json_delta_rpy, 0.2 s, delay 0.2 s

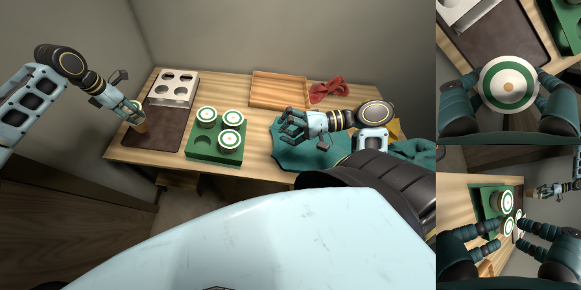R 300 -301 1000, 44 76 -48, 29 39 87, 22, tips 19 -19 109, 19 19 109, -19 19 109, -19 -19 109. L 581 137 978, 12 -22 -97, -90 -44 -1, 71, tips 19 44 131, 19 -44 131, -19 -41 132, -19 42 132. Base. Camera 115 -25 1387, 46 -18 -87, -37 -93 0

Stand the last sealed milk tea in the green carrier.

{"right": {"grip": 0.20}, "left": {"position": {"x": -26.6, "y": -37.1, "z": -0.2}, "rotation": {"roll": -0.1, "pitch": 0.2, "yaw": -2.3}, "grip": 0.51}}
